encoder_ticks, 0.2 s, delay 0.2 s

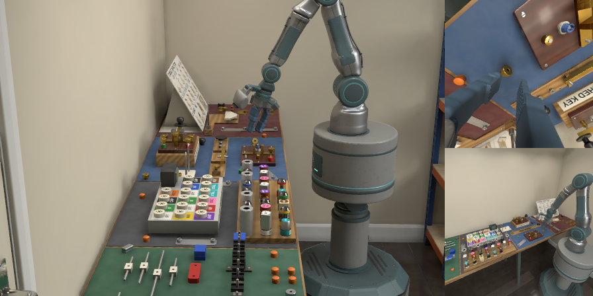R joints 4 11 142 2 8 53, 432 -29 828, 32 -2 -95, 82 52 26, 33. Torso joints 63. Base. Camera 842 2542 1626, -11 -94 -32, -99 12 -1
2097,2173,3663,2069,2143,2652,33,63,0,0,2048

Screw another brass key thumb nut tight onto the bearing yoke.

2031,2172,3649,1604,2216,3314,33,63,0,0,2048
